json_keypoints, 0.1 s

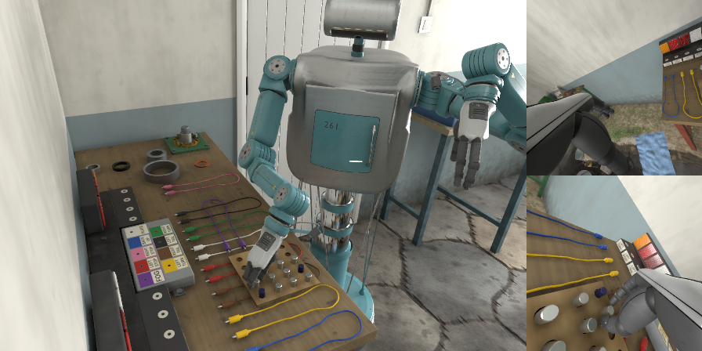R 602 -130 879, -2 -18 -98, 95 -32 3, 12, tips 15 28 124, 15 66 125, 7 44 74. L 489 265 1215, 0 0 -100, -100 0 0, 96, tips 15 12 123, 21 -106 124, 4 -106 125. Base. Camera 1286 83 1578, -84 -25 -49, -30 95 3
{"right": {"points": [605.2, -108.8, 997.1, 587.2, -125.2, 878.5, 617.6, -135.3, 879.6], "thumb": [14.6, 27.8, 124.1], "index": [15.1, 66.2, 125.5], "middle": [6.6, 43.6, 73.9]}, "left": {"points": [489.3, 264.9, 1334.8, 431.3, 264.9, 1214.8, 547.3, 264.9, 1214.8], "thumb": [15.2, 12.0, 123.1], "index": [21.2, -105.7, 124.2], "middle": [4.1, -106.2, 125.3]}, "base": [0.0, 0.0, 0.000]}

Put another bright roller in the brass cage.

{"right": {"points": [605.2, -109.2, 997.0, 590.0, -126.5, 878.5, 614.6, -134.7, 879.4], "thumb": [14.6, 31.8, 124.1], "index": [15.1, 61.0, 125.5], "middle": [6.6, 43.7, 73.9]}, "left": {"points": [489.3, 264.9, 1334.8, 431.3, 264.8, 1214.8, 547.3, 264.8, 1214.8]}}
